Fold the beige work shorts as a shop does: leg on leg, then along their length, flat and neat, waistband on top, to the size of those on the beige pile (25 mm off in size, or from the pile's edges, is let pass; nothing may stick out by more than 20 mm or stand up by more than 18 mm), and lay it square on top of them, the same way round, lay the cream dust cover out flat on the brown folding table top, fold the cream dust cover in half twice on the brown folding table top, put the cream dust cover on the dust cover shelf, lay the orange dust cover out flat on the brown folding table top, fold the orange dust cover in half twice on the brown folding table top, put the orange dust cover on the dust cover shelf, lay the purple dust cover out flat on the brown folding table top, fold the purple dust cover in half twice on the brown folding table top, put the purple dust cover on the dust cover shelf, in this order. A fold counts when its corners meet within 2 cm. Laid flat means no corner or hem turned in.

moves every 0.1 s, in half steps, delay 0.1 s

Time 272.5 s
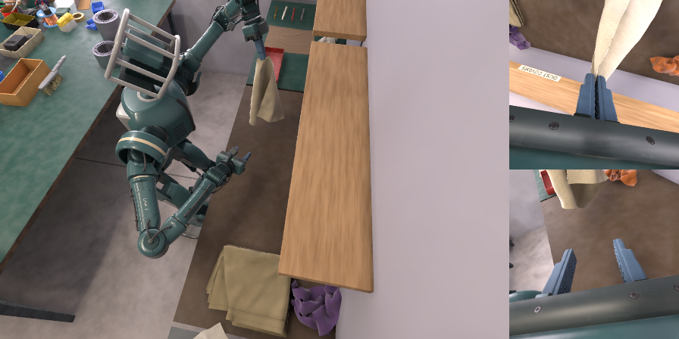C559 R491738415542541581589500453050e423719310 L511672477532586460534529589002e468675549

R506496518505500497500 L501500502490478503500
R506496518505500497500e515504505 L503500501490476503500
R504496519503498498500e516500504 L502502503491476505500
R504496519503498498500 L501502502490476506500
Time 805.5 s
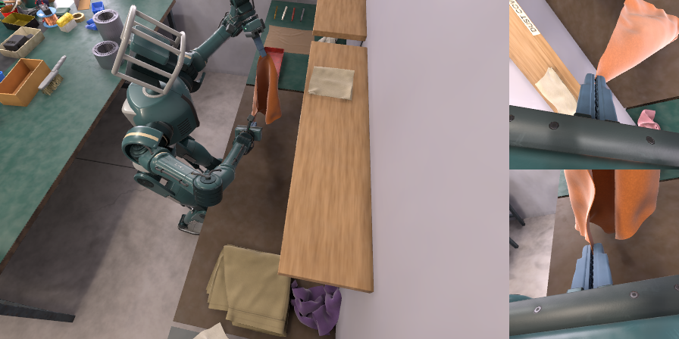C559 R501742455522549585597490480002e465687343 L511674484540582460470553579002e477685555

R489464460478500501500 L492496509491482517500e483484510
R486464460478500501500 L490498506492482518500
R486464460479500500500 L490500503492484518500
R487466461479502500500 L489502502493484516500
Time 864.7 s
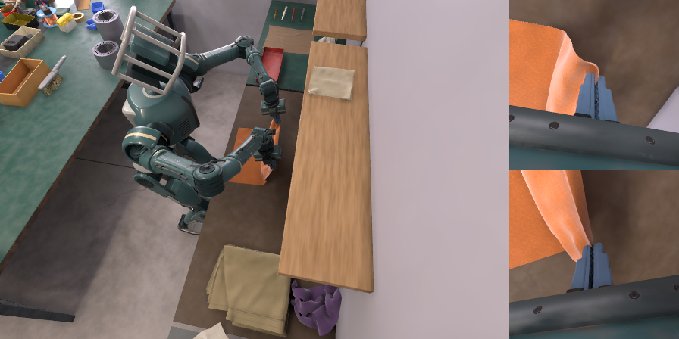C559 R525760407528596496595472489002e468685349 L533760471527596497596473489003e490706543

R521518497 L520518498
R513512499499500498500 L513512499499500498500
R506506499 L504506500
R502502499
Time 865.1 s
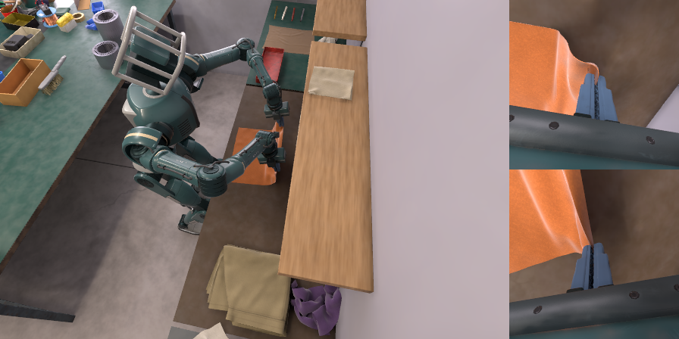C559 R528763406529596496595470489002e470687350 L536763471528596497595471489003e491708542

L500500500
hold
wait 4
R503508501 L503508501
R506516499 L503516501
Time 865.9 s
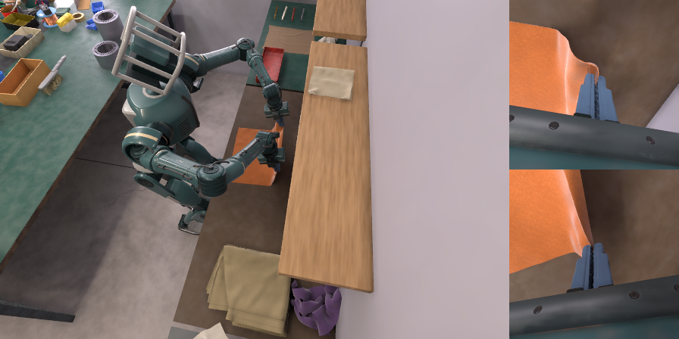C559 R528763406529595496595470489002e470688350 L536763471529596497595471489003e491708542

R506528499 L503526501
R503532501 L500530500
R488518503501500502500 L486518504
R471500503502500503500 L471500505499500503500
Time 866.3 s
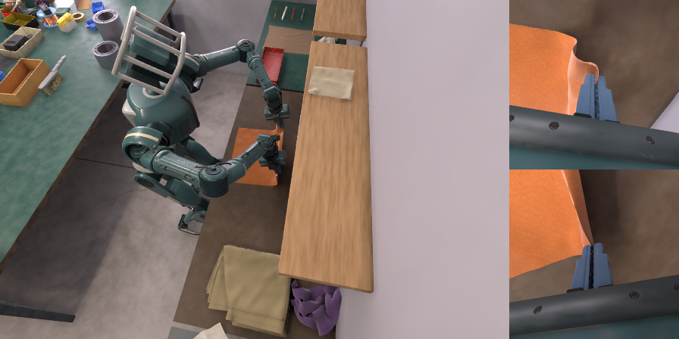C559 R528769406529596496595471489002e471691351 L535769471528596497595471489003e491710542

R464488505e490484490 L464490505500498504500
R462488506500500504500e491482492 L463488503500498504500
R461490504501500509500e492486493 L464490505501500506500
R461488504501500509500 L464488505502500511500
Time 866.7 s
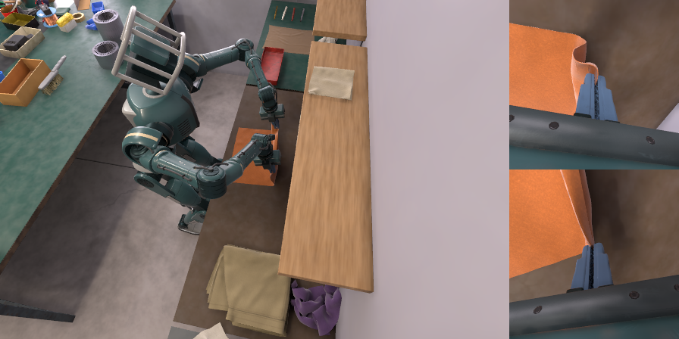C559 R521767407526596497596474488002e469688348 L528767472526597497596474490003e489709545

R465490504501500509500 L465488504502500511500
R472490504501500509500 L470490504501500509500
R479494503501500509500 L476494502502500508500
R485494502501500506500 L485494502501500506500
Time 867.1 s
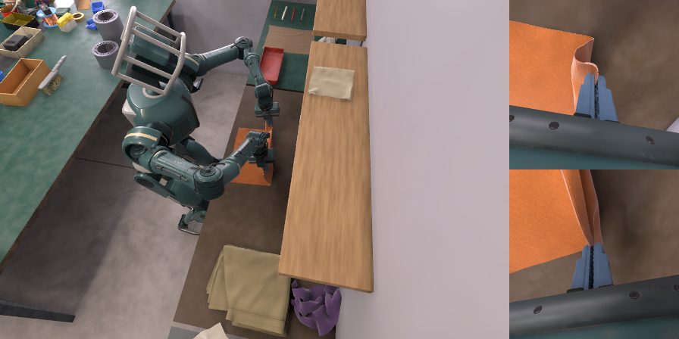C559 R514764408520598497597480489002e468686347 L521764472519598498598481490003e488709546

R491498501 L491496501
hold
hold
R500500500
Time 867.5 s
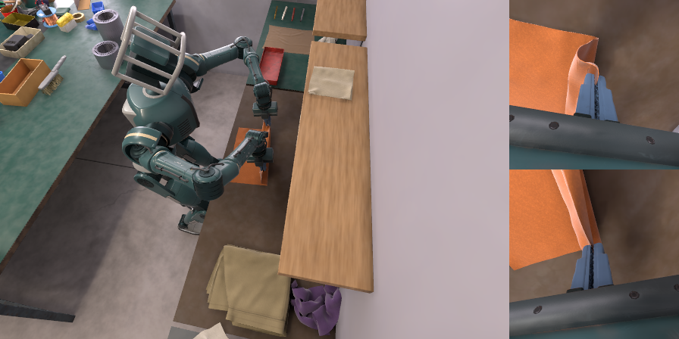C559 R512764408518598498598482488002e467686347 L519764473517599498598483489003e488708546

hold
hold
hold
hold
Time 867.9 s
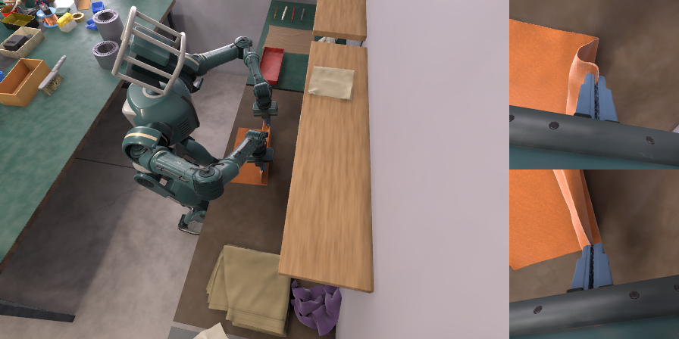C559 R512764408518598498598482488002e467686347 L519764473517599498598483489003e488708546

hold
R491500501 L492502502
R482502501499500503500 L484502505501500502500
R471504503 L473504506
R465508504500502504500 L465508507500502504500
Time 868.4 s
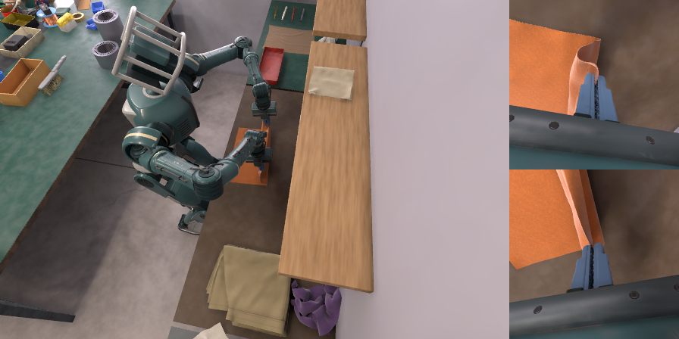C559 R510764408517599498598483488002e467686346 L517764473516599498598483490003e487709547

R462510506 L460512507e491498512
R462512506500500504500 L463512508500500504500
R464514505 L465514507501500502500
R465516504500500500500 L466518506500500500500
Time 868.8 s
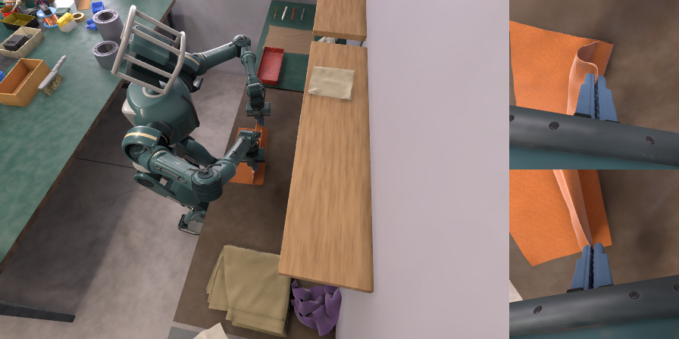C559 R501767410514599498598485488002e466686345 L509766474514599498598486489003e486709549

R468518505499500498500 L469520506499500498500
R470522504499500498500 L471522505501500497500
R474524503499500498500 L474522503501500497500
R479522503499500498500e503500505 L479518503
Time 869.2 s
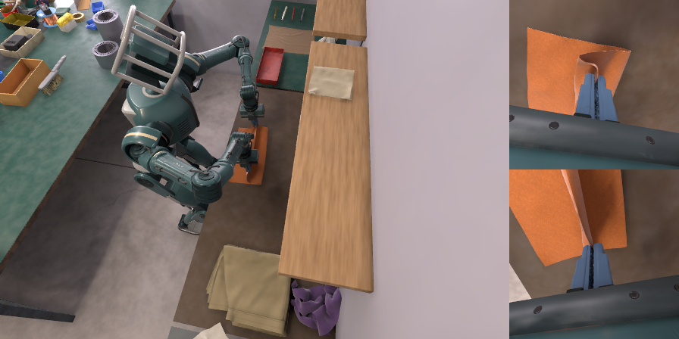C559 R494771410516599497598484488002e467688345 L502771475516599498598484489003e484711551

R485516502499500498500 L483514503499500498500
R489508502499500498500 L488510503
R496504500 L494506501
hold
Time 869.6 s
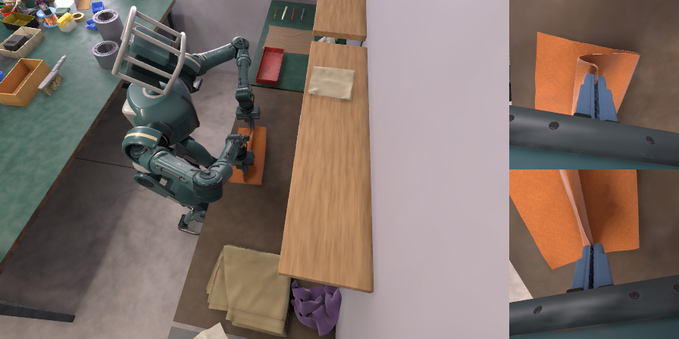C559 R491774411517598497598483488002e467688346 L499774476517599498598483489003e483713552

hold
hold
R496498500 L497496502
R491496501501500497500 L490492503
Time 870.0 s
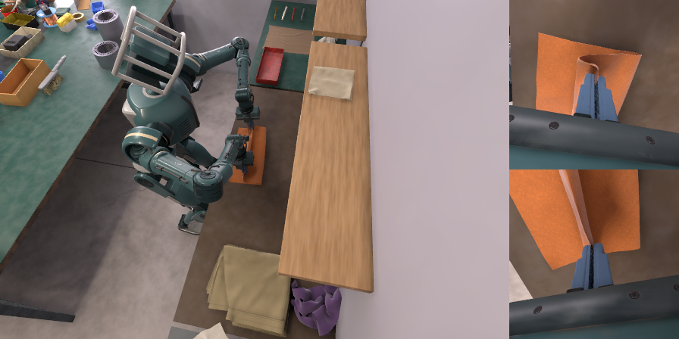C559 R491774411517599497598483488002e467688345 L498774476517599498598483489003e483713552

R488496500 L483492503501500497500
R485498502501498497500 L476494502
R483500503 L474496503501500497500
R483502503499500498500 L474500503501500497500
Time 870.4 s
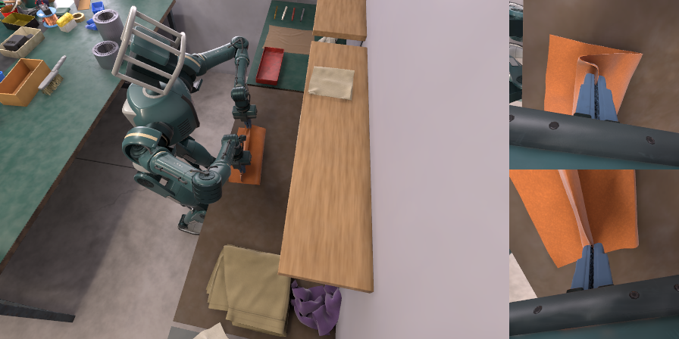C559 R488773411519598498597481489002e466688345 L494772476519598498598481489003e483713553

R482506501499500498500 L474506503
R482510501499500498500 L476510502499500498500e498500501
R482512501499500498500 L479512503
R485512502501500497500 L479514503501500497500
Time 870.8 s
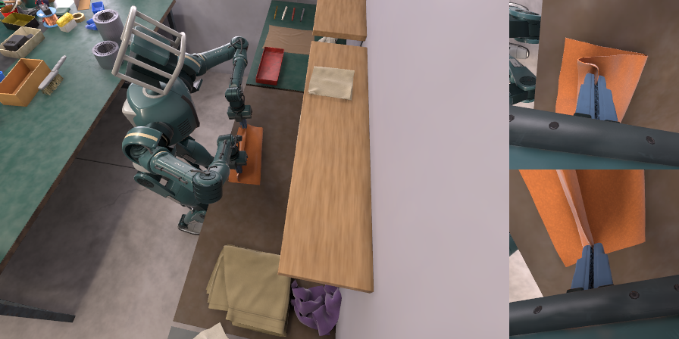C559 R484775411521598497597479489002e467689345 L489774477520598498597480489003e482713553

R488514503501500497500 L483516503501500497500
R491512501499500498500 L487516501
R493510500 L492514502
R496508500499500498500 L496510500
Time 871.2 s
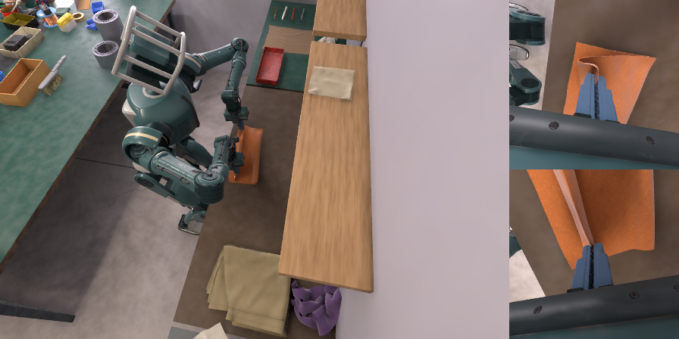C559 R482778412522597497597478489002e468690346 L486777477521598498597478489003e482716553

hold
hold
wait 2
R502500499501500502500 L504500500
R506500499 L509498499
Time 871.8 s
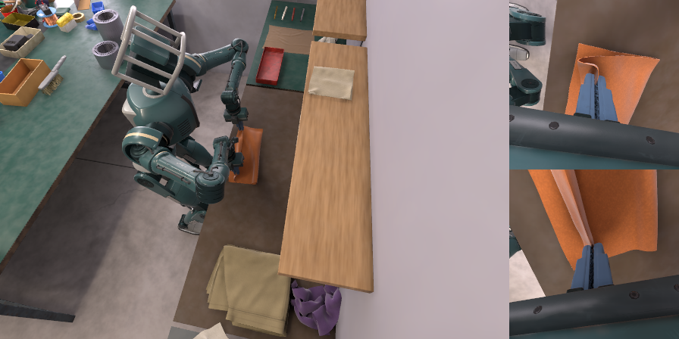C559 R482778412523597497597477489002e468691346 L485778477521598498597479489003e482716553

R509500499500500504500 L517498497500500504500
R509500499500502507500 L522500499
R512502500501500506500 L524500498500500504500
R510502501501500506500 L523498496501500506500
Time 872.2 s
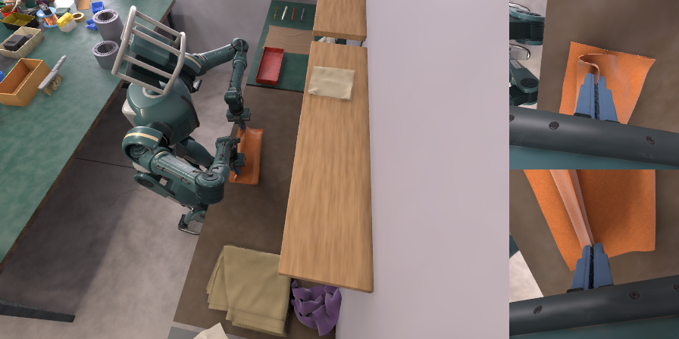C559 R484778412519598497597481488002e468691346 L489778477519598498598481489003e482715553

R509500499 L520498495501500506500
R509500499500500504500 L520500498500500504500
R506500499500500504500 L513502499
R504500500 L509500499501500502500
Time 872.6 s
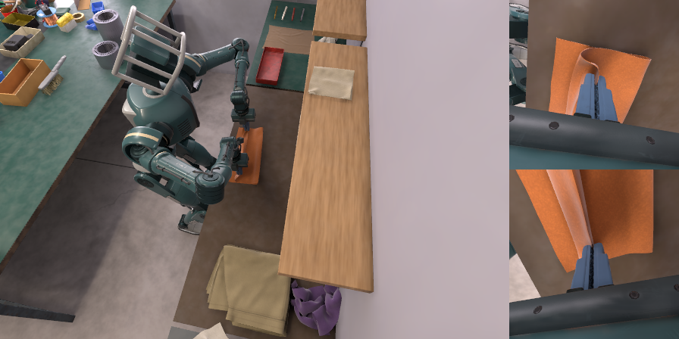C559 R486779412515599498598485488002e468691346 L494778476515599498598485489003e483715552

L506500499
hold
hold
L498500501
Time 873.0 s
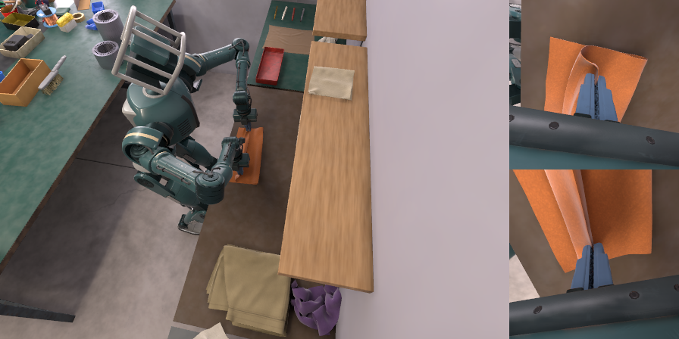C559 R486779412514599498598485488002e468691346 L495778476514599499598486489003e483715551

hold
hold
R496500500501500502500 L496500500
R490498499 L489498502499500503500
R484496500499500503500 L481498504500498504500
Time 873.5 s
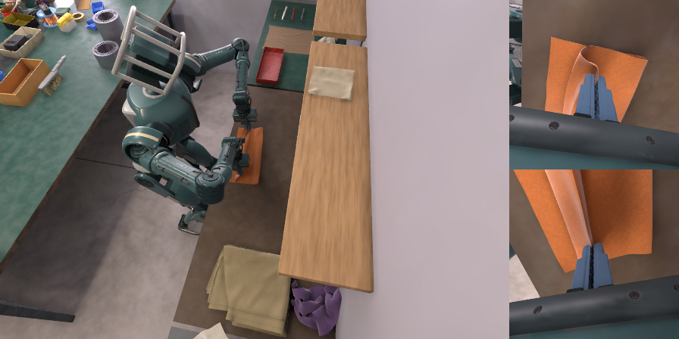C559 R485779412514599498598486488002e468691345 L494778476514599499598486488003e483715552

R482496501500500504500 L478498506500498504500
R482498501500500504500 L480498505500500504500
R484498500500500504500 L481498504
R487498501 L486498504501500502500
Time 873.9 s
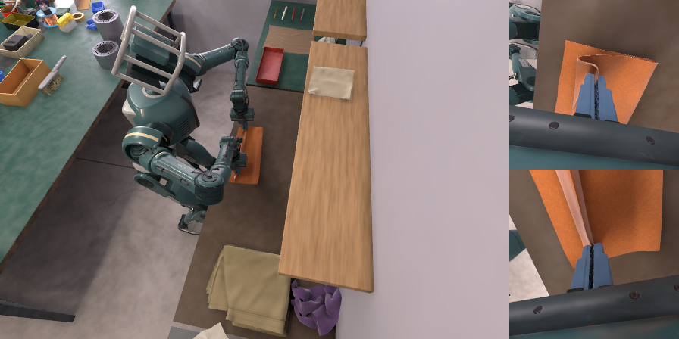C559 R482778412511599498599489488002e467691345 L489777477511599498599489489003e482715553

R491498501 L490500503501500502500
R495498499 L496500500
hold
R500500500
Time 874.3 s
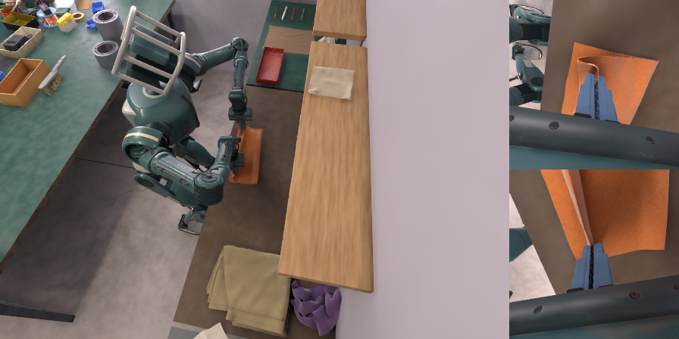C559 R480777412510599499599489488002e467691344 L488777477510599499599490489003e482715553

hold
hold
R496502500499500503540e502494503 L496500500499500503540
R489502502500500504540 L489502502500500504540
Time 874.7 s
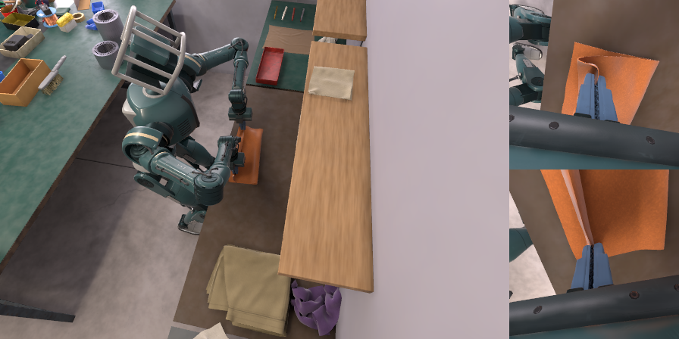C559 R480777412510599498599490488002e467690345 L488777477510600499599490489003e482715553

R485502502500500507540 L483502503502500508540
R479502503501500509540 L479502503502500511540
R479504503502500511540 L479504503502500511540
R479504503502500511500 L478504501501500509500
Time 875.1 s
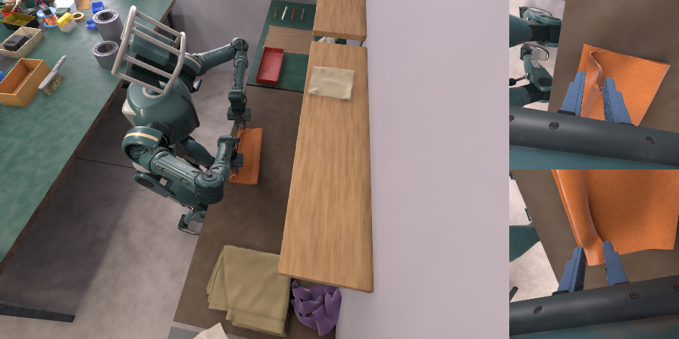C559 R476778412505600499599495488033e468691345 L484778478503600499599496489033e482715553

R480504502501500509500 L479504500501500509500
R482502501501500509500 L482502501502500508500
R487502501 L488502503501500506500
R491502501502502503500 L491502501500500504500
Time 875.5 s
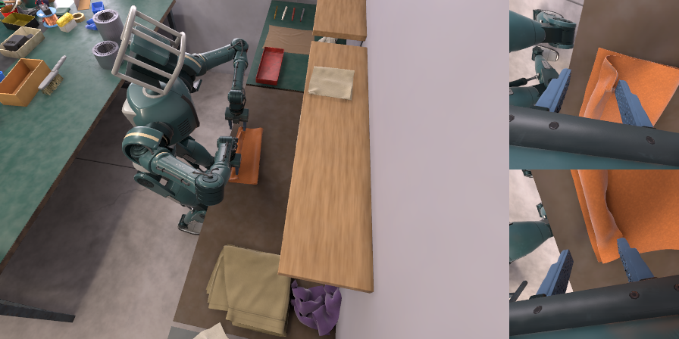C559 R472779413498600499599502488060e468692345 L480778478497600500599503489060e482716553

L496500500
R498500501
L500500500
hold
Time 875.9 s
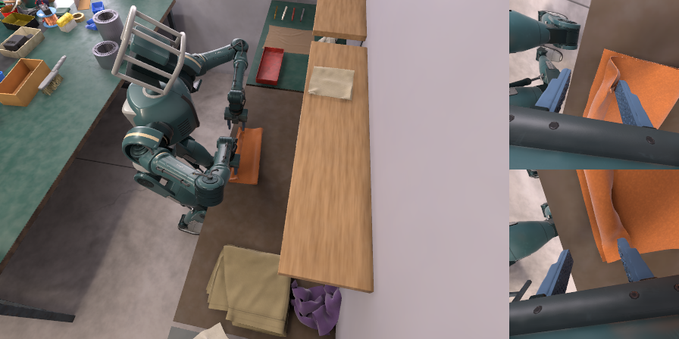C559 R471779413497600500599503487060e467692344 L479778478496600500599504489060e482716553

hold
R507498500498500501500
R514496501499498503500 L500502500499500503500
R522494499500498504500 L503502501500500504500
R529492497501500506500 L504502500501500506500e504494495
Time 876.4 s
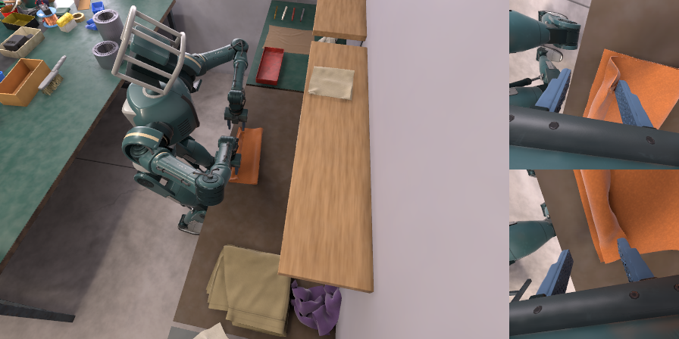C559 R473778413495600499599505488060e468692345 L479779478495600500599505489060e482716553

R530494496501500506500 L504504500502502508500
R529498497501500509500 L502506499501502509500
R527506498501500509500 L502506499501500509500
R524516498501500506500 L503508501501500506500
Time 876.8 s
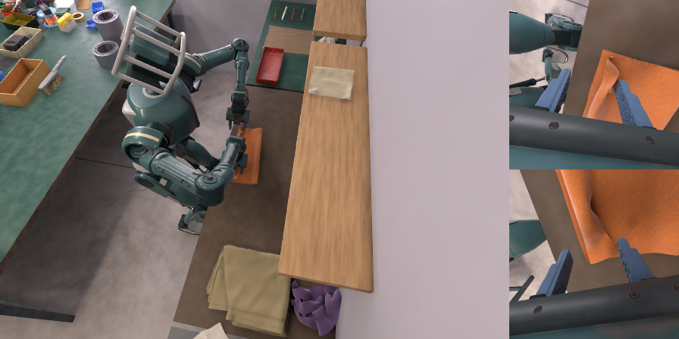C559 R480777412489599500599511488060e468694345 L479780478489599501599511488060e483716552

R512522497500500504500 L503510501500500504500
R502522499e506508506 L500510500
R498518501e504502502 L500506500
R497512499 L500504500
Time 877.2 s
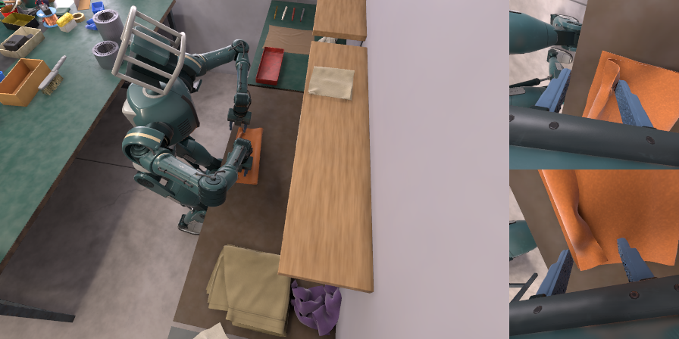C559 R482782412486599500598514488060e470696346 L480782478486599501598514488060e483717552

R497508499
hold
hold
hold
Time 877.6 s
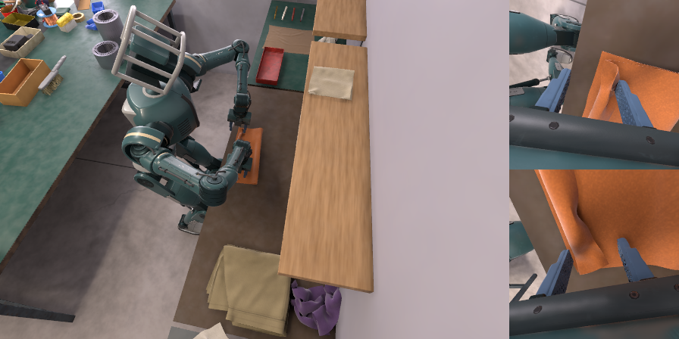C559 R481783412487599500598513488060e470697346 L480782478486599501598514488060e483717552

R496498500 L500500500501500502500
R489498502501500502500 L498500501
R480500502 L497500499
R474500503501500502500 L496500500501498502500
R473500502501500502500 L494500501
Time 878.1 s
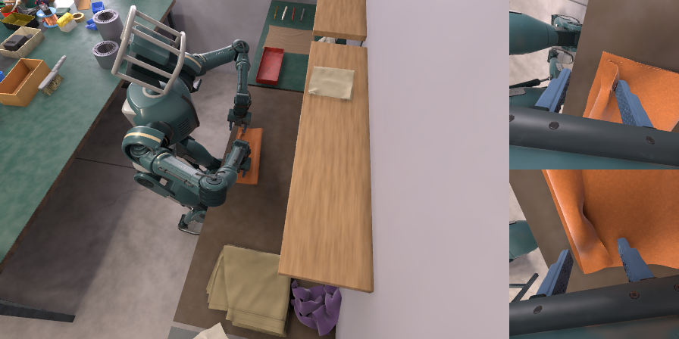C559 R478783412486599501598514489060e469697346 L479782478485599502598515489060e483717551

R474500503 L494500501
R472498504501500502500 L489500502499500503500
R474498503 L485500502
R474498503501500502500 L482500501
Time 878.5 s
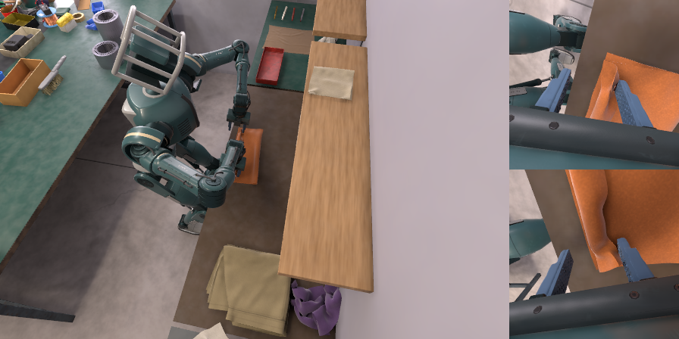C559 R472783413485599501598515489060e469697345 L477782478484599502598517489060e483717552

R473498502 L479500503501500502500
R474500503e500496504 L475500505
R474500503499500503500e502494503 L475500505501500502500
R474498503e501496502 L476500502
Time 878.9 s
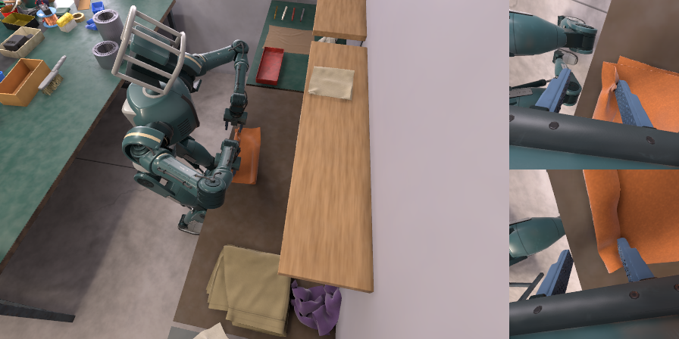C559 R467783414484599501598516489060e468696345 L473782479483598502598517489060e482718552

R474498503 L476500502
R477498504 L478502501
R481498504 L480502502
R487500501 L485500502
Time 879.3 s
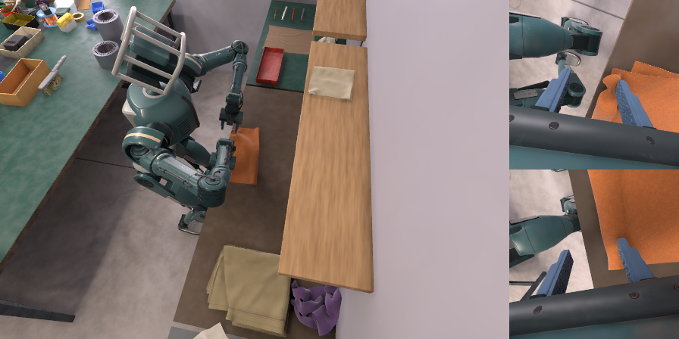C559 R462782414483599501598517488060e469696345 L468782479483598502598518490060e482719553

R491500501 L491500501
R496500500 L496500500
hold
hold
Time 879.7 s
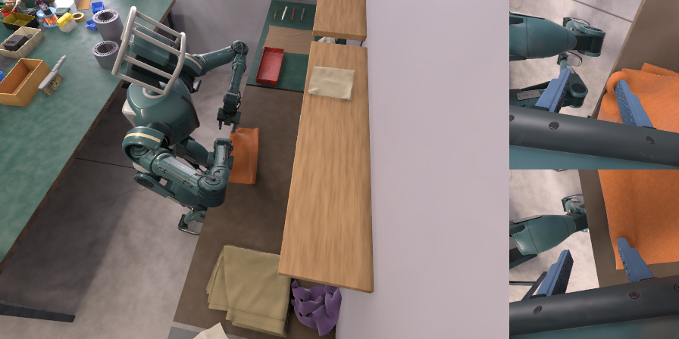C559 R460782414483599501598517489060e469696345 L466782479482598502598518489060e482719553

R500492500 L500492500
R500482500 L500484500
R500472500501500497500 L502474499499502498500
R503466501 L504468500
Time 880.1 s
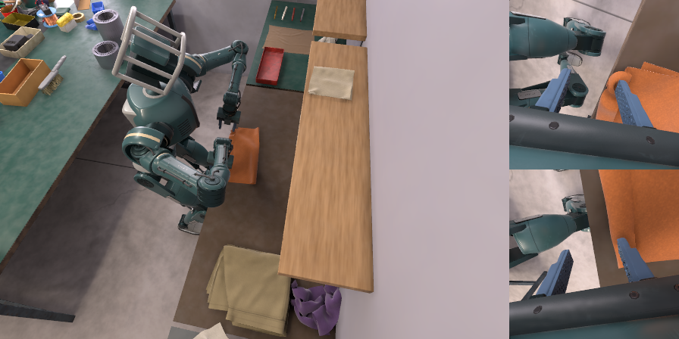C559 R460780414483599501598517489060e468694344 L466779479483598502598518489060e482717553

R503472501 L503472501
R501482502 L500484500499500498500
L500494500
R500498500 L502498499
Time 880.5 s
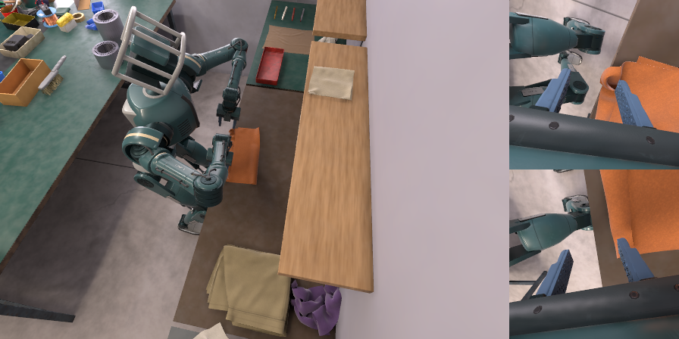C559 R460774415484599502598516489060e467692344 L466774479484599501598516488060e482715554

hold
hold
R512498500501500497460 L510496497502500499460
R524494502500500496460 L519494493501500497460e508488491
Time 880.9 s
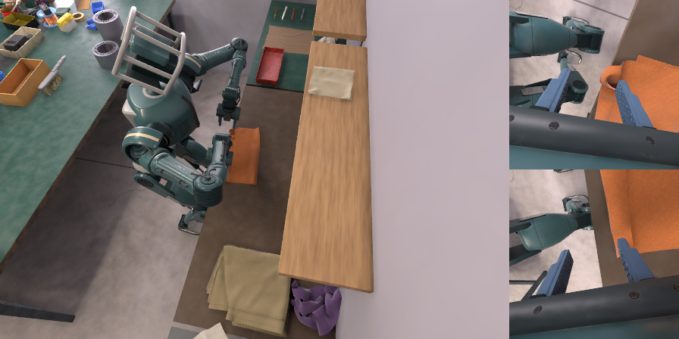C559 R460774415484599502598516489059e467691344 L467774479484599502598516489060e482715553

R537490504500500496460 L530492487500500496460
R545488506499500494460 L537490483500500496460
R551490505499502494463e506488515 L543488482499500494462
R551492505499502494500 L544490484499500494500
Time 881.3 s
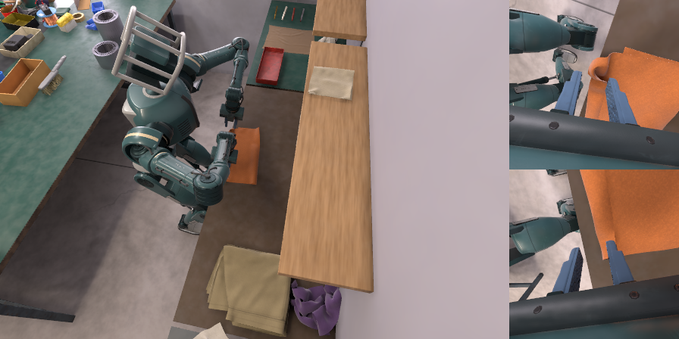C559 R469772416489599501599511488023e467690345 L474772476487599502598513489025e485713550

R552494507498500492500 L544494484500500493500
R552496507499500491500 L543496482499500491500
R552500507499500491500 L545500481499500491500
R550506506499500491500 L540506481499500491500
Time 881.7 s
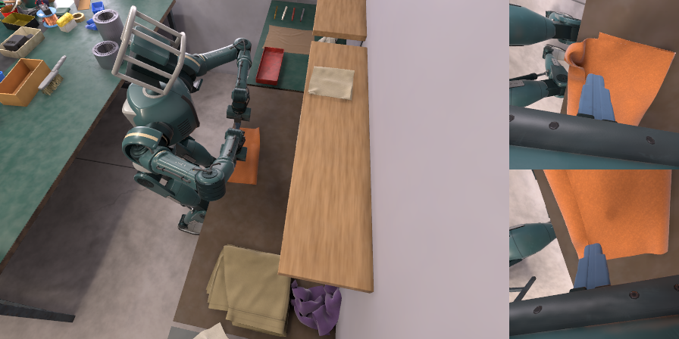C559 R480771417494600501599506488000e469689348 L483771473493600501599507489000e487712547

R545510506498500492500 L537510483498500492500
R537514504499500494500 L529514486499498494500
R525514504500500496500 L520514491499500494500
R515512503500500496500 L512512493500500496500
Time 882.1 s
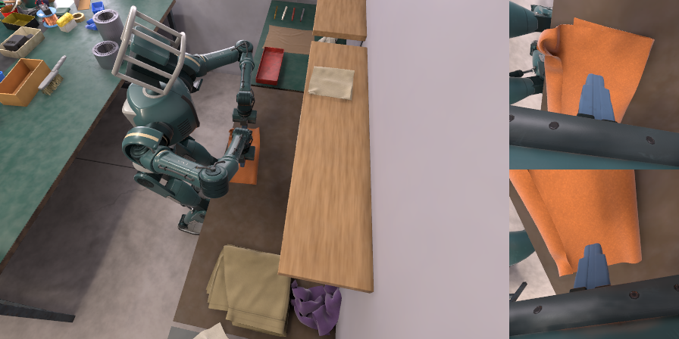C559 R489773418499600500599501488000e471691351 L491773469498600501599502489000e489713544

R508506502 L505508497
R503502501
L500500500
hold
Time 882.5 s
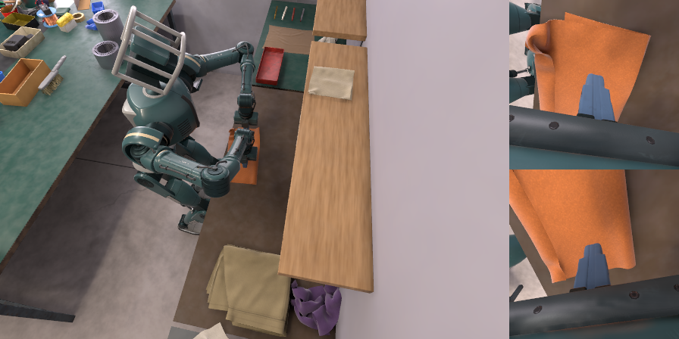C559 R491775419501600499599499488000e472692352 L492775469499600501599501489000e489714544

R500502500
R500508500e502498503 L501506502
R500516500 L501516502
R501524502 L502526499499500498500
R500532500 L502530499
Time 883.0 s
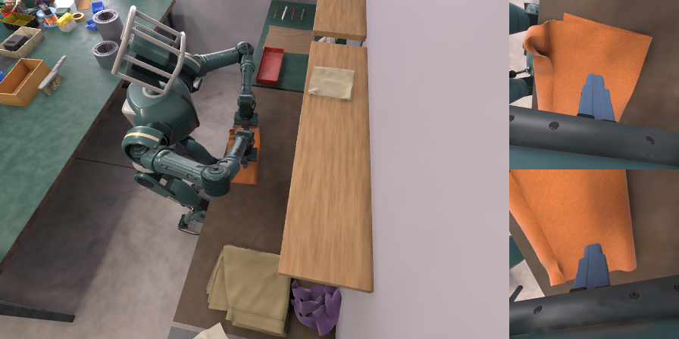C559 R491778419501600499599499488000e473693353 L492778469500600501599500489000e489715544

R500532500 L500530500
R499528503 L500526500
R499520503 L502520499
R500514500 L502514499
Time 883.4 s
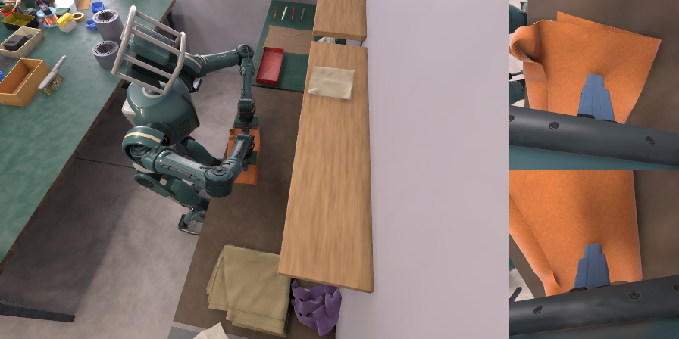C559 R491784419501600499599499488000e474696354 L492783469500600500599500489000e489718543

hold
hold
R500500500
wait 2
L500502500
R500502500
